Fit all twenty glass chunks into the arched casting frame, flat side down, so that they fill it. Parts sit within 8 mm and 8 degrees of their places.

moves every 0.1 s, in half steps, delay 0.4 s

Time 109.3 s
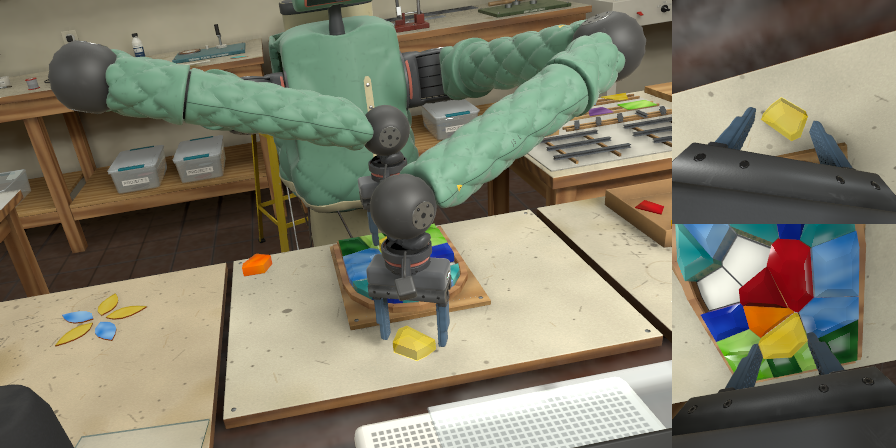C526 R516637503500600500401500490062e398540497 L516642433500600500406500535076e612559511

L500498502500500500490
L500500502500500500490
L500500502500500500490
hold
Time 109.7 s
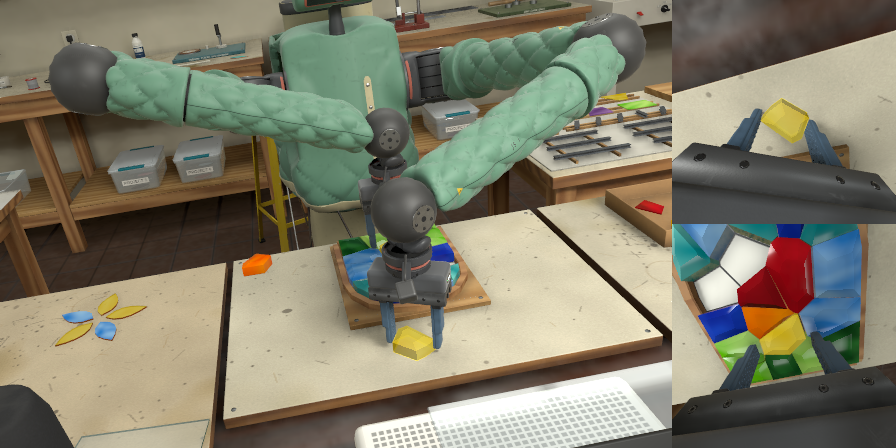C526 R516638503500600500401500490072e398541497 L517643433500600500406500535060e612559511

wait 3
R502486502 L502476502
R498476502500502498500 L501454504500498500500
R483470505498508498500 L505444515500488500500e499476506
R466472508498514500488 L508448530500478500500e508472512
R442476507500520500500 L517450546500470500500
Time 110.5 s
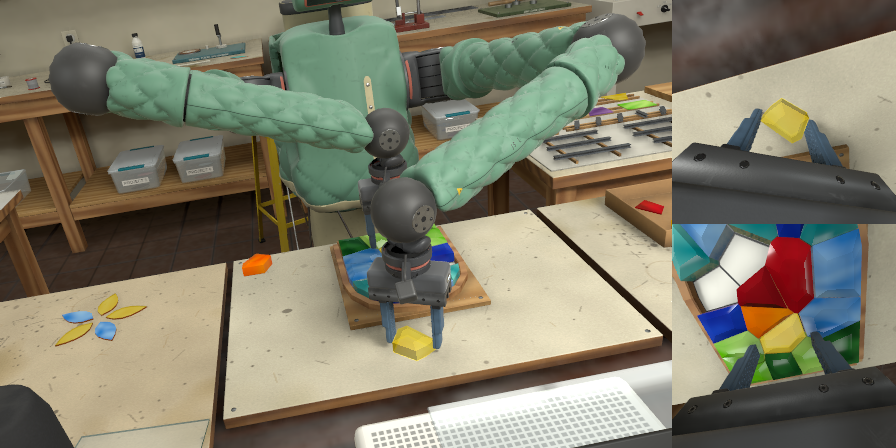C526 R516638503500600500401500490072e398541497 L516643433500600500406500535060e612559511

R422484505500524500500e422502534 L524460562500464500500
R411490507500524500500e412504542 L527474569500464500500
R403492507500524502500 L528482575500464500500
R400494509502524502500 L530490577502464498500
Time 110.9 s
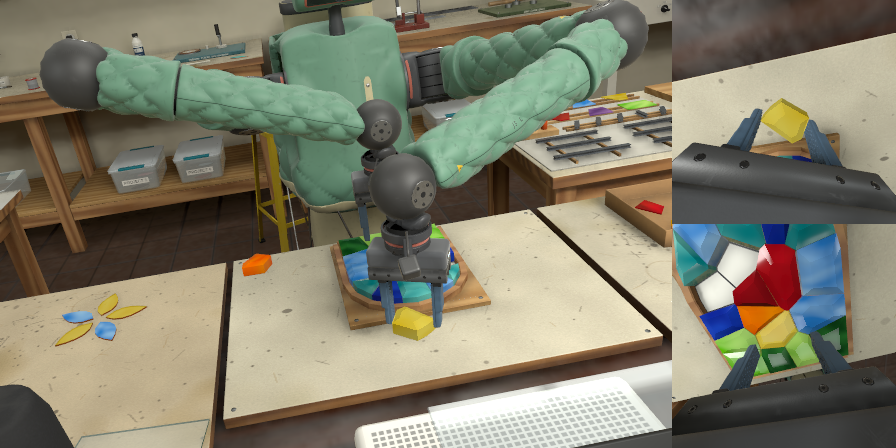C526 R512633504501600500400501495072e393538500 L517634435500600500404500527060e614553514

R398494508502526500500 L532494578502462500500e541486531
R403496507500524500500 L530498575500462500500
R401500507500524502500e408528565 L530498577500462500500
R400502509500524502500e413532570 L532500578502464500500
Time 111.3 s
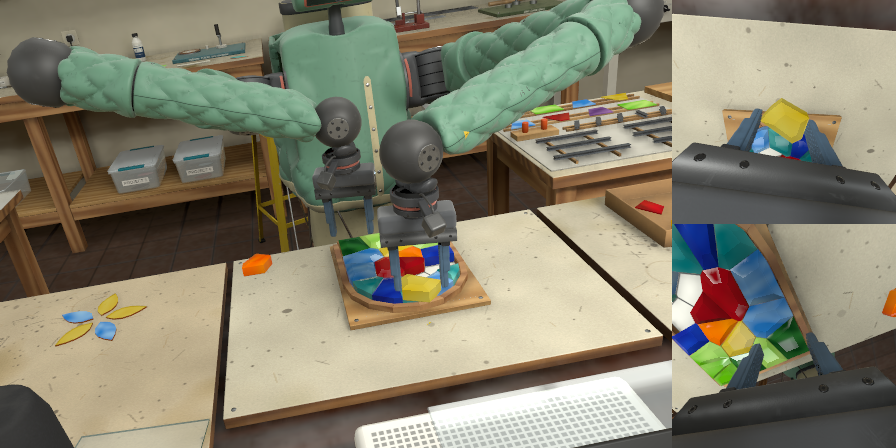C526 R493631505501600500401501513060e373538510 L523628450500600499400500501060e624546521

R405502508500524502500e417538571 L530500575502464500500
R413504507500524502500e426542565 L527504569500466500500
R424506505500522502500e440540557 L523506560500468500500
R444508505500518502500e457530542 L518506544502474500500
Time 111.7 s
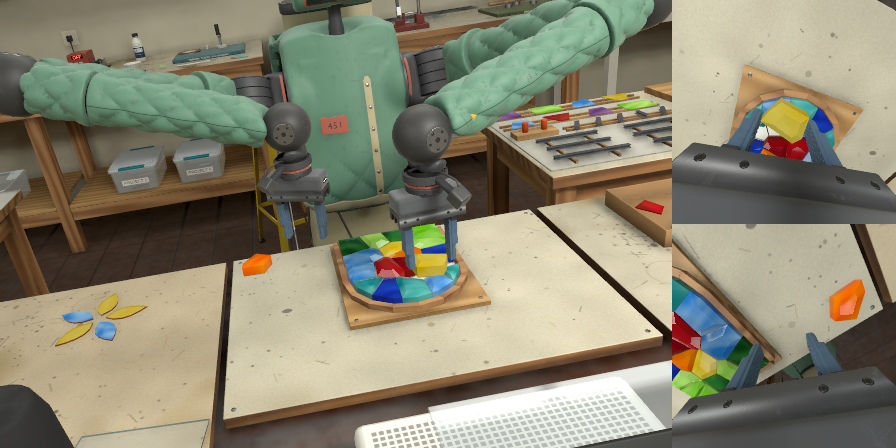C526 R471631506501600500405501532060e350544525 L529628466500600499404500472060e634542530

R467508504500512502500 L513508529502482500500
R484510501 L509510514500490500500
R496512501 L505510505500496500500
R502506502500500500500 L502506502
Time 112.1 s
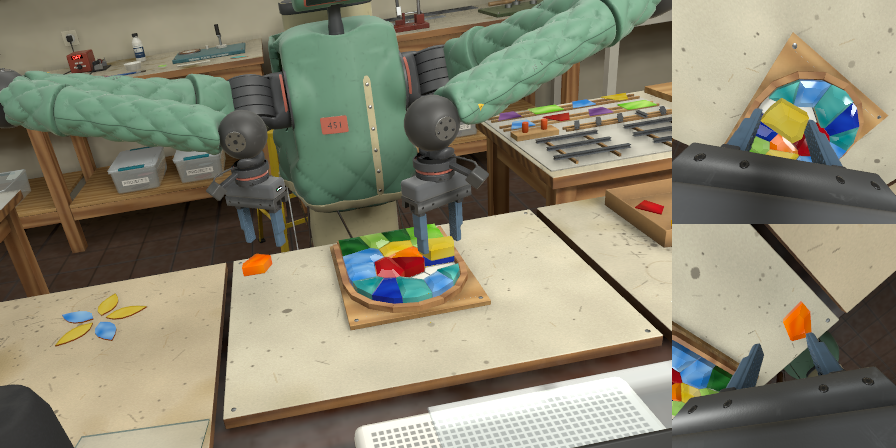C526 R452632507501600500412501548060e333552541 L535629481500600499414500448060e642539538

hold
hold
hold
hold
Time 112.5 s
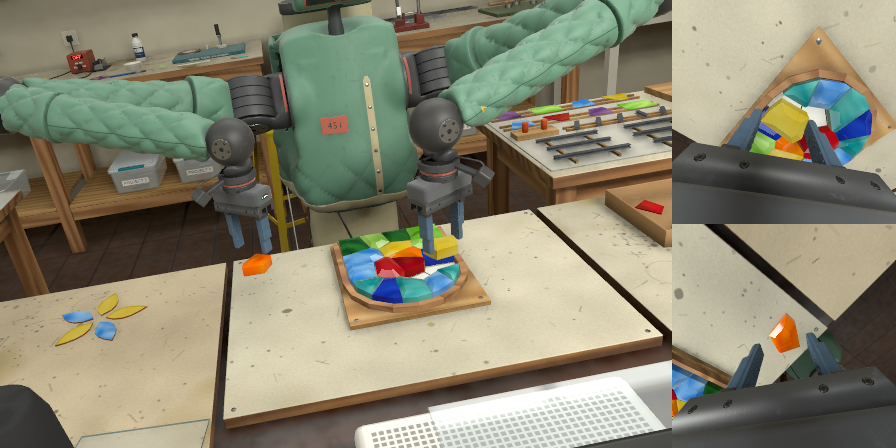C526 R447635507500600500415500553060e329556545 L536632484500600500420500441060e644540539

hold
hold
hold
hold
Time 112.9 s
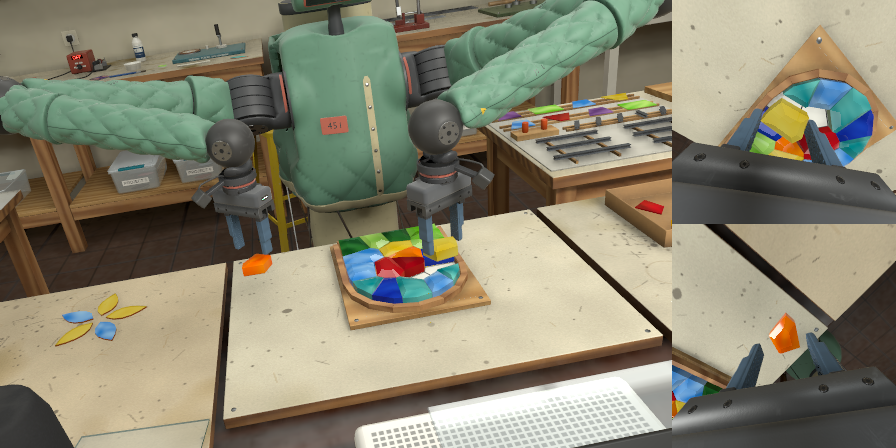C526 R447635508500600500415500553060e329556545 L536633484500600500419500441060e644540539

R504506503 L502506502
R504516503502500500500 L502514502500502502500
R504524501 L504520503
R502526500 L504518503
R502520502 L502514502
R499514504 L500508502e490504490
R502508502 L500504502498500500500
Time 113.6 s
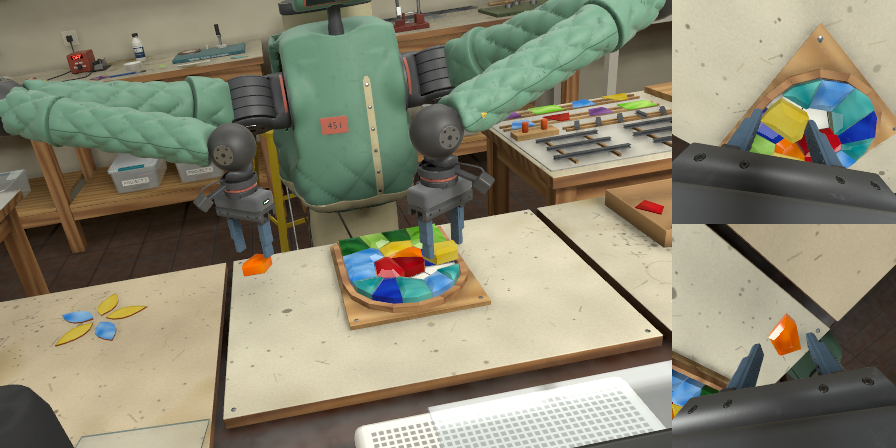C526 R447638508500600501415500553060e329556544 L536635484500600500419500441060e644541538

R502504502500500500460 L502502502498500500510
R502500502500500500460e508494491 L504502503
R502500502498500500460
hold
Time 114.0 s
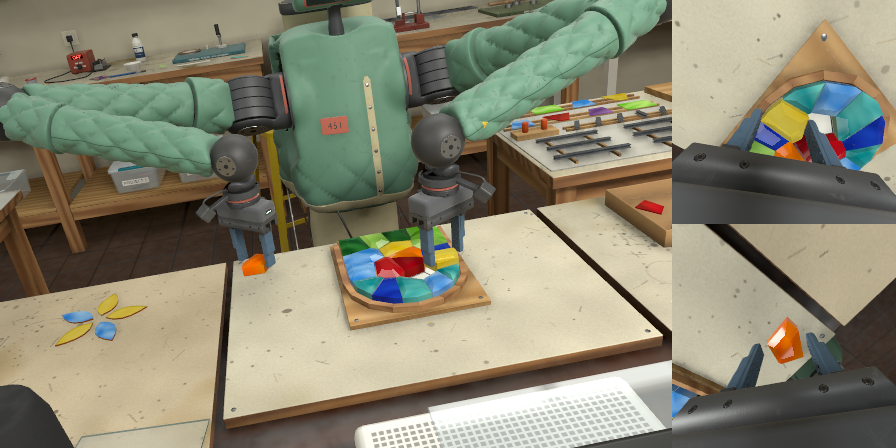C526 R447643507500600501415500553060e330558543 L536638484500600500419500441060e644542538

R502498502500500502500
hold
R502496500500500500460
R502498502500500500490
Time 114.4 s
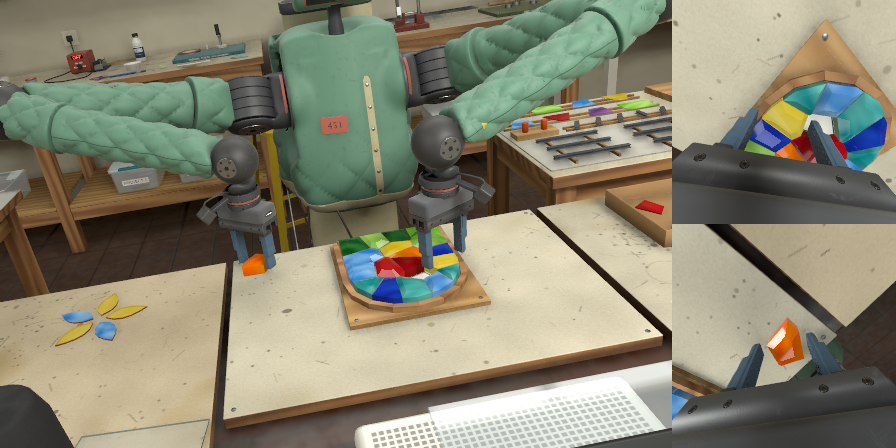C526 R447644508500600500415500553060e330558542 L536639484500600500419500441070e644542537

R502498502500500500490
R502498502500500500490
hold
hold
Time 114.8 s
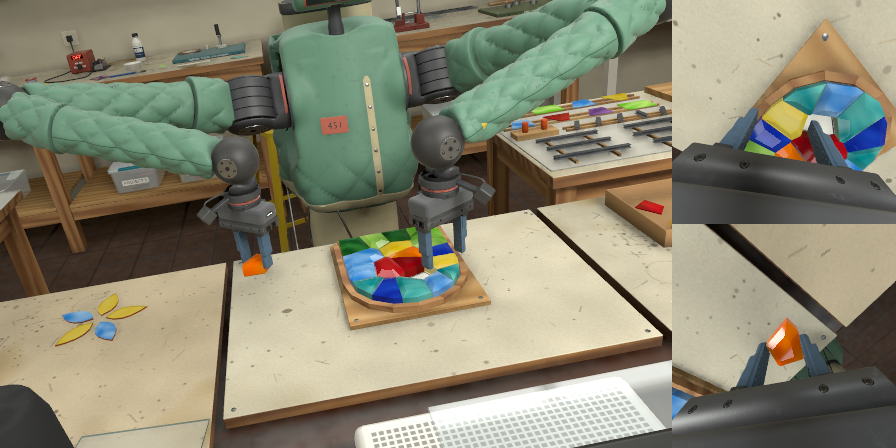C526 R447644507500600500415500553044e330558542 L536639484500600500419500441070e644542537

R502474502 L502484502
R504452501 L504470501502500500500
R517444497500504500500 L520456504
R535448489500510500500e534462470 L540454506
R559456479500514502500e558450446 L566458509
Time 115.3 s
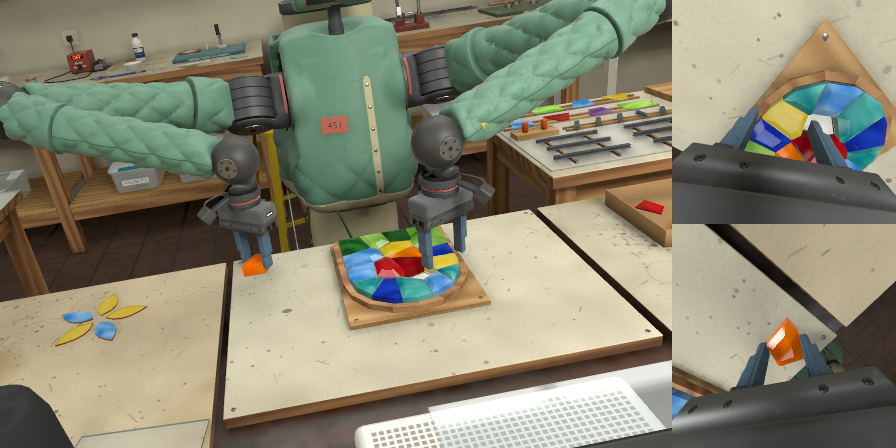C526 R447643507500600500415500553044e330558542 L536639485500600500419500441070e644542537

R579462471500516500500e575450431 L586464509
R593472465500518500500e587454421 L602470510
R595480464500518500500e595460421 L604474512
R597488462498518500500e601466422 L597474513
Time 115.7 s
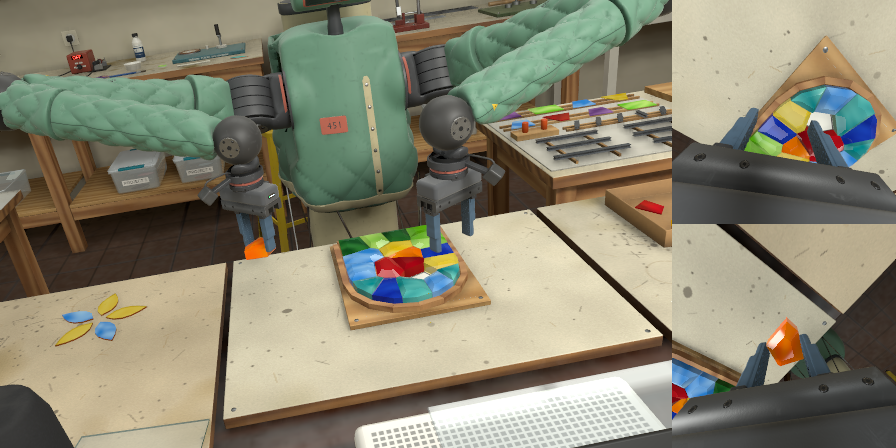C526 R452633505500600500418500557044e333553541 L542630485500600500419500441070e648540542

R595492464498518500500e600474428 L580474510
R597494464500518498500e603478431 L560476508
R595496464500516498500 L538482505
R593500463498516500500 L518496503
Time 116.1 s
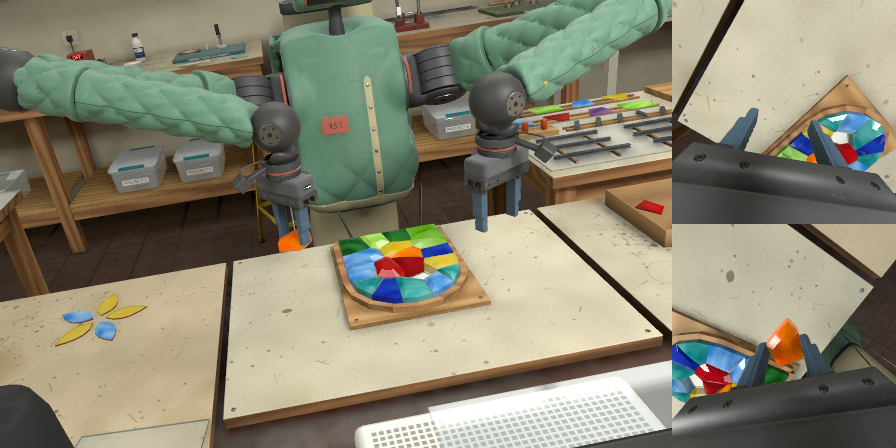C526 R472628498499600501426499567044e351542526 L563625487499600500419500442070e662542558

R593502461498518500500 L504506501
R595502462500518498500e604498449 L498506502
R593502463500516498500
R584502468498516500500 L495496503
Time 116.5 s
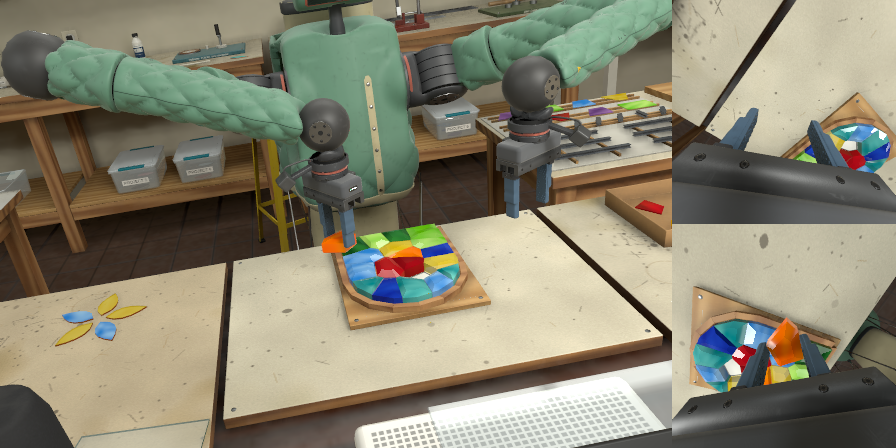C526 R493628489499600501435499576044e372535512 L575621488499600500419500441070e670544568

R573504474498516500500
R551506480498512498500
R531506486498508498500
R513508494
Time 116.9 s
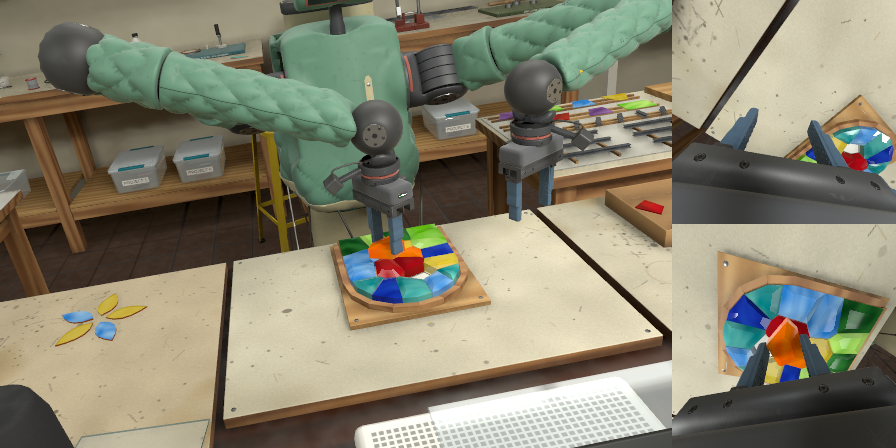C526 R514629481500600501445499584044e393533502 L575622488499600501419500441070e670545569

R502510500500502500500
R498506502
hold
hold
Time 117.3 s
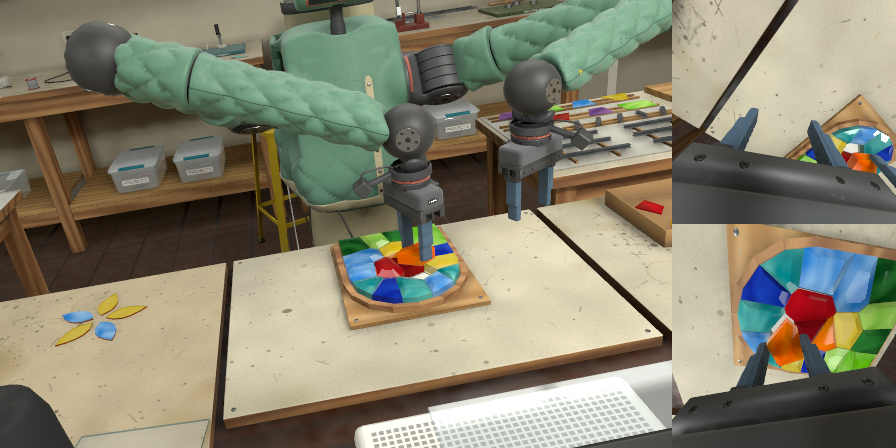C526 R524631476500600500453500588044e405534498 L575622488500600501419500441070e670545568

hold
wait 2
R493496503 L494496501
hold
hold
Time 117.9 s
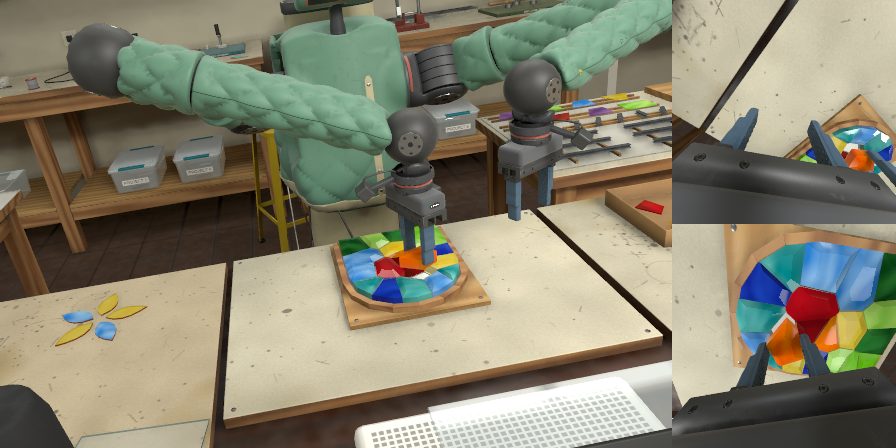C526 R524632476500600500453500588044e407535497 L575622488500600500419500441070e670545569

R498498502
hold
hold
R498504502
R500514500
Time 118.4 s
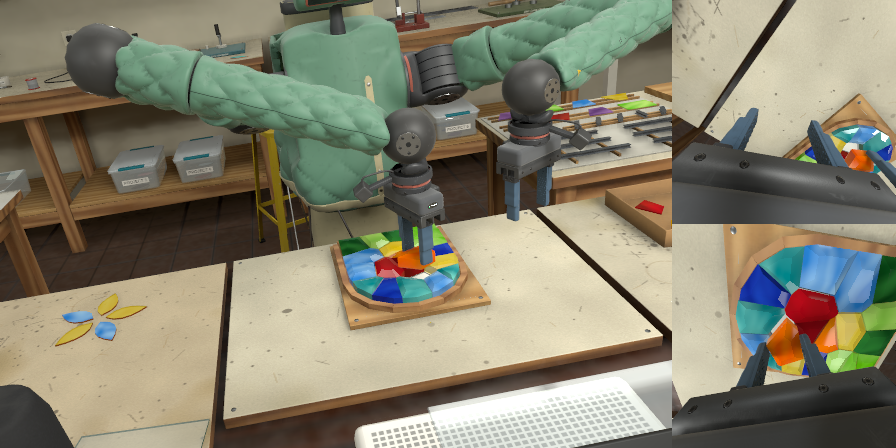C526 R524632476500600500453500588044e406535497 L575622488500600500419500441070e670544568

R500518500
R498516502
R498508502
R498504502 L497496504
R498502502
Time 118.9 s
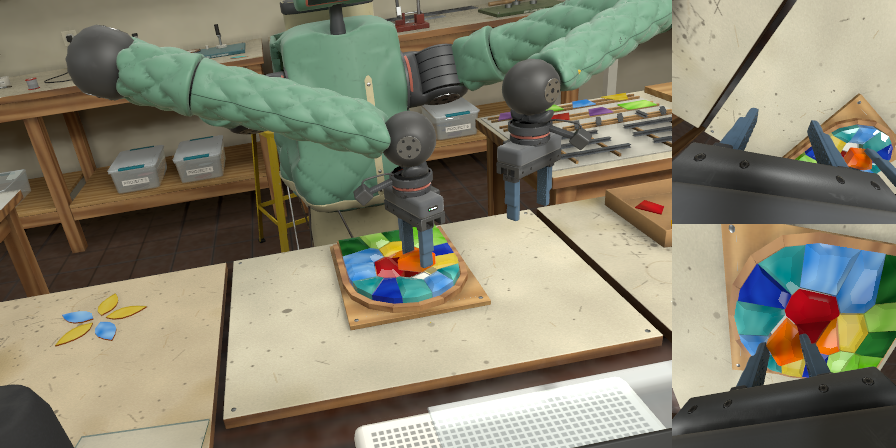C526 R524634476500600500453500588044e406536496 L575622488500600500419500441070e670544568

R500502502500500500510
R500502502
hold
R498498502
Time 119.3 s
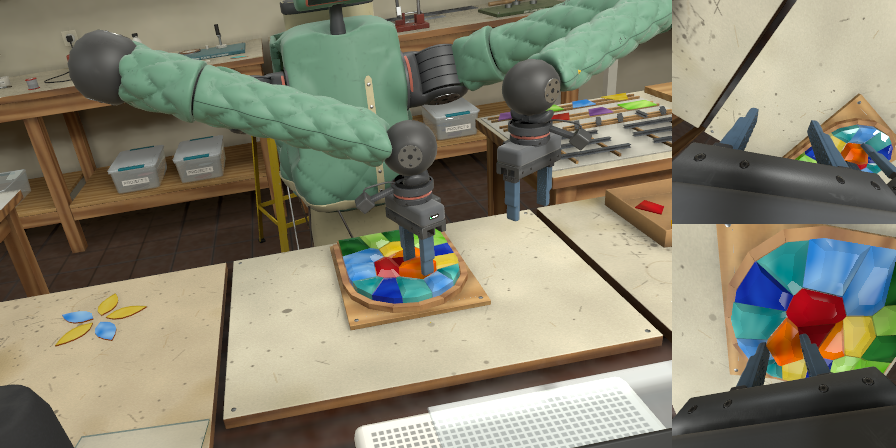C526 R524637476500600500453500588044e407537496 L575622488500600500419500441070e670544568

hold
hold
R498498502
hold
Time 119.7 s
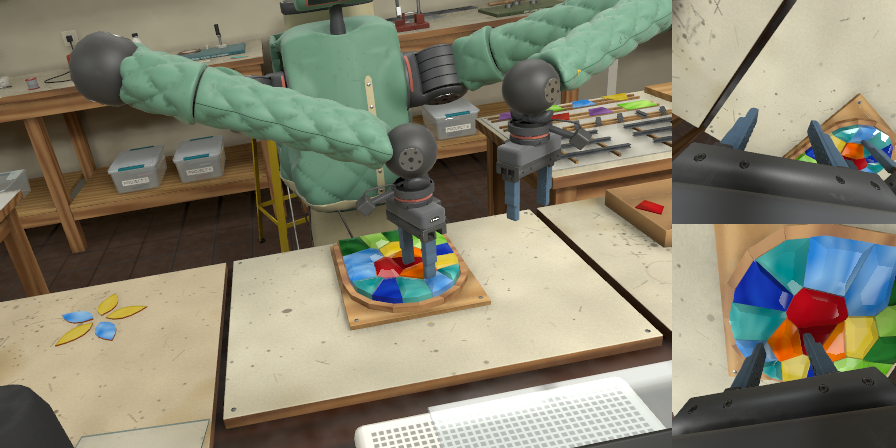C526 R524638476500600500453500588054e407538495 L575622488499600500419500441070e670544568

hold
R498486502
R497474504
R497460504e503486507
R497456505
R495456507
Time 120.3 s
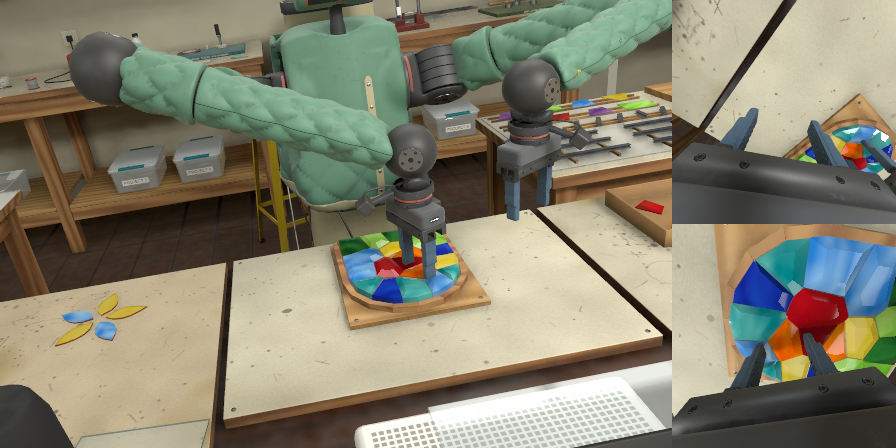C526 R524638476500600500453500588054e407538495 L575622488500600500419500441070e670544568

R492462511
R492470511
R493474513
R493474513
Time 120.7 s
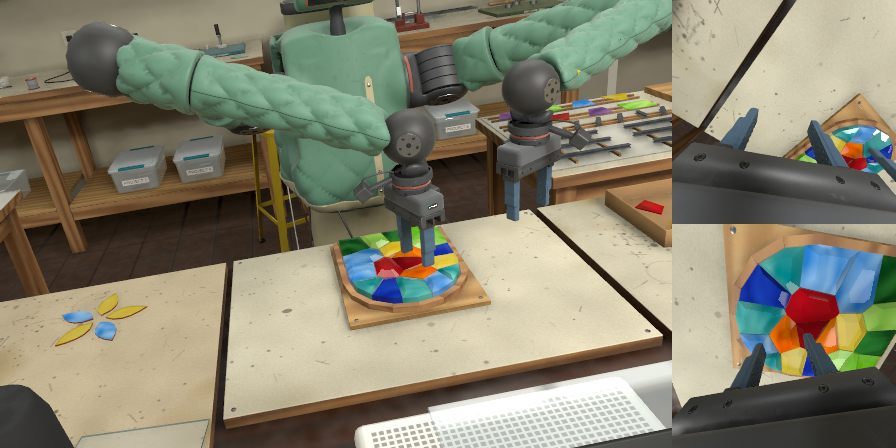C526 R524631477500600500453500588054e406534498 L575622488500600500419500441070e670545568

R493474513
R492474511
R492474511
R492474511
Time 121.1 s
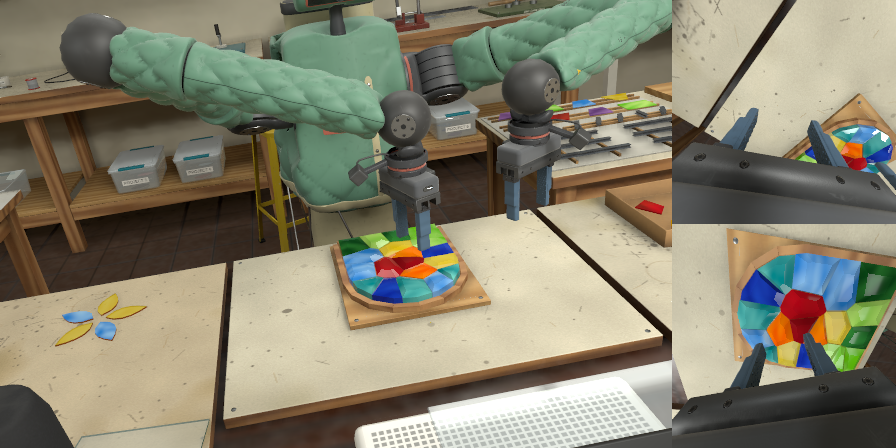C526 R522625479500600500453500588054e404531500 L575622488500600500419500441070e670545568

R492470511
R495440507
R497414505
R497442505
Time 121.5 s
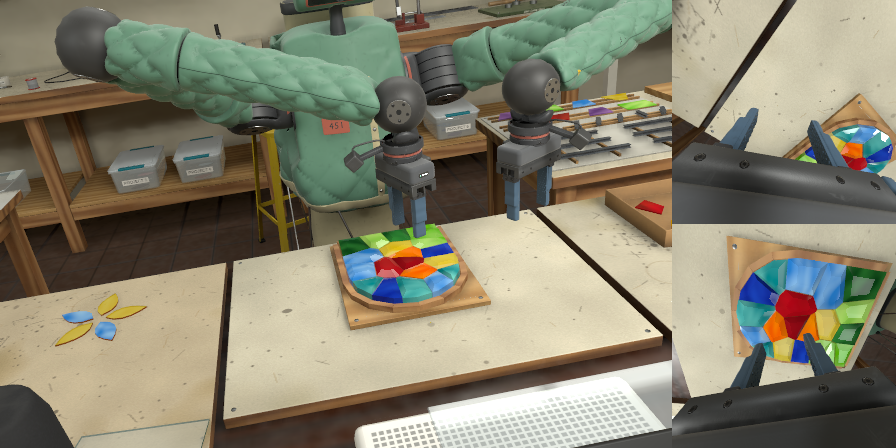C526 R521620481500600500453500588054e402529502 L575622488500600500419500441070e670545568

R497486504
hold
hold
R500498502498500500500
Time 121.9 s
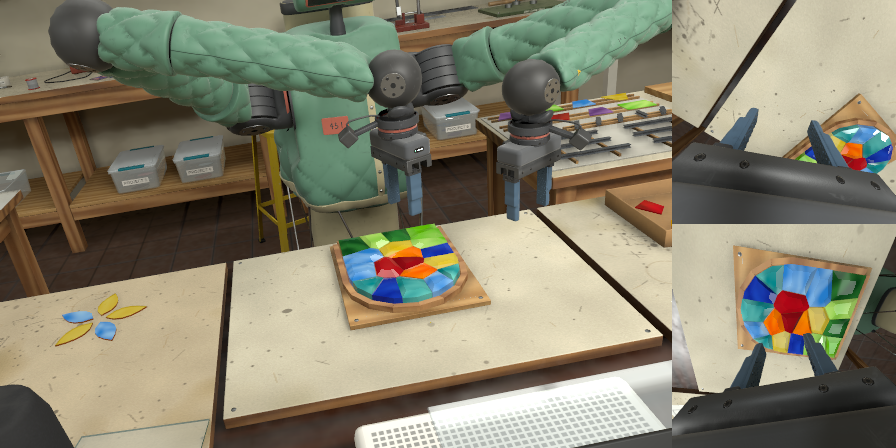C526 R520608482500600500453500588054e399524505 L575622488500600501419500441070e670545568

hold
hold
hold
hold
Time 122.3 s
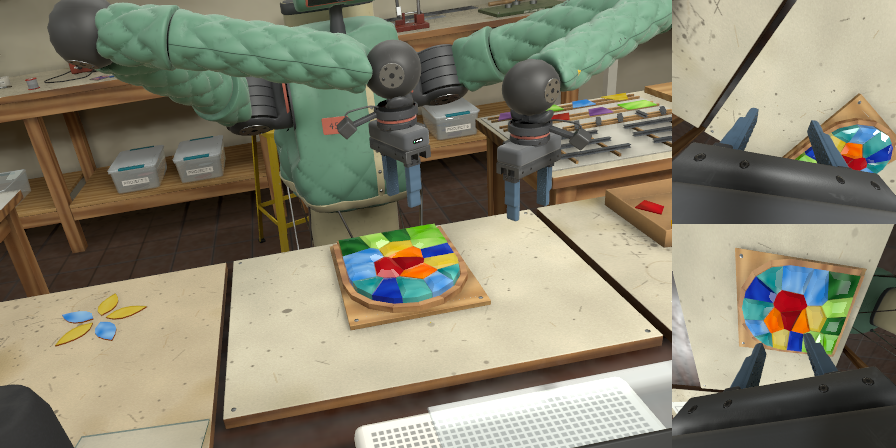C526 R520607482500600500453500588054e399524505 L575622488499600501419500441070e670545568

hold
hold
hold
hold
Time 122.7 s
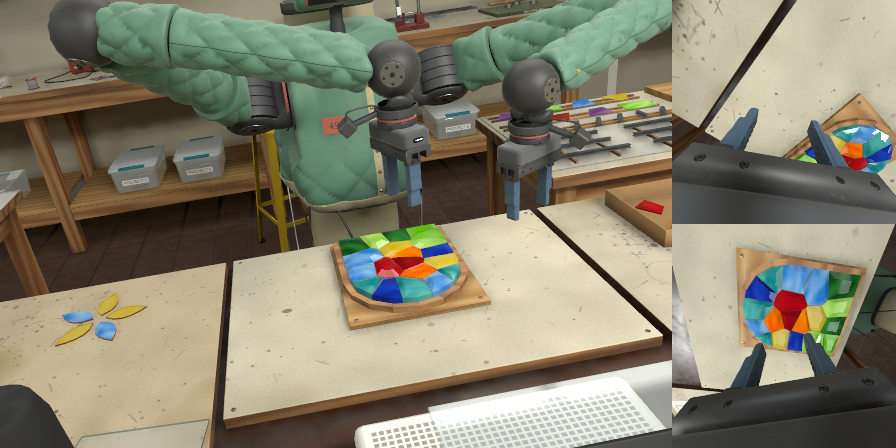C526 R521607482500600500453500588054e399523505 L575622488500600500419500441070e670545568

hold
hold
hold
hold
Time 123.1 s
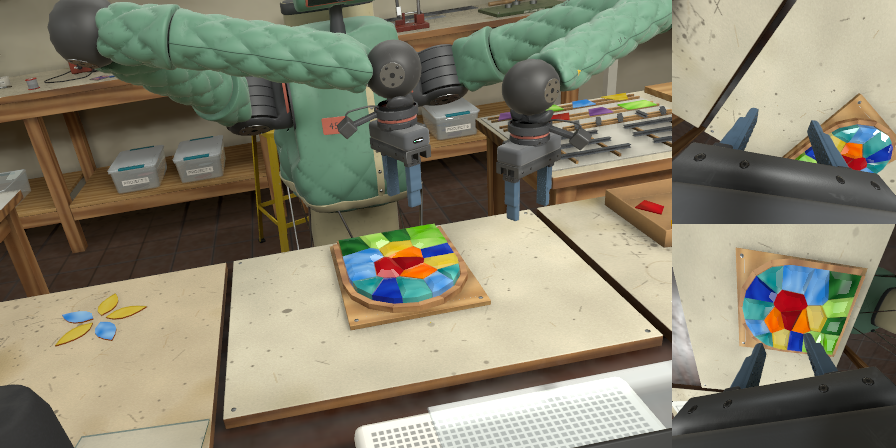C526 R521607482500600500453500588054e399523505 L575622488500600500419500441070e670545568

hold
hold
hold
hold
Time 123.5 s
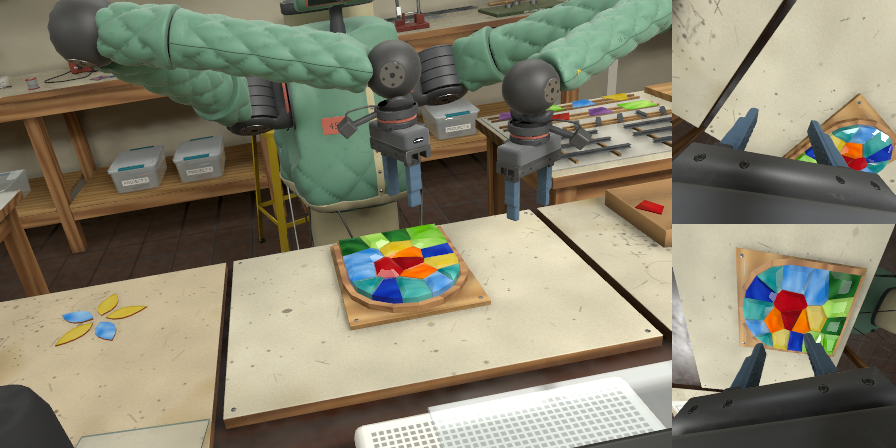C526 R521607482500600500453500588054e399523505 L575622488500600500419500441070e670545568

done
